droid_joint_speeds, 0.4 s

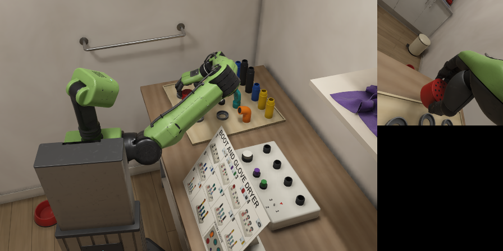R joints -24 127 88 63 66, 484 -342 164, 22 14 -97, 8 98 16, 43, tips 15 15 125, 24 73 125, 5 73 125, -10 43 56. Torso joints 540. Base. Camera -866 -241 1187, 74 -6 -67, -9 -100 -2

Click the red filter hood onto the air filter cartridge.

[0.00, 0.00, -0.01, 0.01, 0.00, 0.71, 0.000, 0.000, 0.000, 0.000, 0.000, 0.000, 0.000, 0.000, 0.000, 0.000, 0.000, 0.000, 0.000, 0.000, 0.000, -0.624]
